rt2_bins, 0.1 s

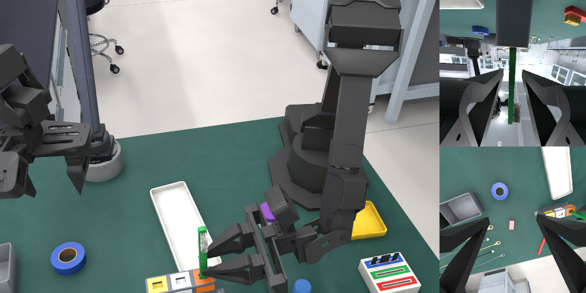R 282 6 215, -3 7 -100, 6 100 7, 66. L 341 219 103, 14 -98 -13, 99 14 0, 26. Camera 749 205 679, -76 6 -65, 7 100 0

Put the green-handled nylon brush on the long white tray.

0 128 128 128 128 128 128 0 128 128 128 128 128 128 170
